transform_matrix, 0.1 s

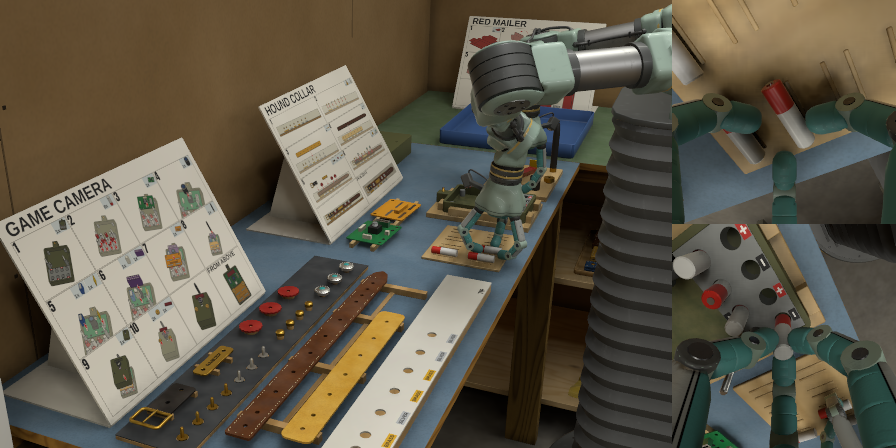R 371 34 87, -1 -1 -100, -50 87 0, 8, tips 0 -13 146, 10 6 147, -10 6 146. L 378 219 12, 10 0 -99, 1 -100 0, 34, tips 0 25 133, 22 -13 133, -22 -12 133. Base. Camera 70 1642 663, 37 -85 -38, -92 -40 0
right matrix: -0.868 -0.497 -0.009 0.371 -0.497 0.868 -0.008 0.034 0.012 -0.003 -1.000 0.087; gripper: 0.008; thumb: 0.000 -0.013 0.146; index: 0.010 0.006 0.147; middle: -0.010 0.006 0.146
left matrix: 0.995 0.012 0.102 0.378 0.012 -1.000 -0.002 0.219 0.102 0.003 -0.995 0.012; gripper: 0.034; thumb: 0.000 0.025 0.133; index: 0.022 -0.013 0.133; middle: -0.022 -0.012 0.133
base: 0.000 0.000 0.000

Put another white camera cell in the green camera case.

right matrix: -0.868 -0.496 -0.008 0.371 -0.496 0.868 -0.010 0.035 0.012 -0.004 -1.000 0.085; gripper: 0.000; thumb: 0.000 -0.001 0.140; index: -0.006 -0.005 0.137; middle: 0.005 -0.003 0.137
left matrix: 0.996 0.012 0.090 0.377 0.012 -1.000 0.001 0.218 0.090 0.000 -0.996 0.009; thumb: 0.000 0.024 0.133; middle: -0.022 -0.012 0.132
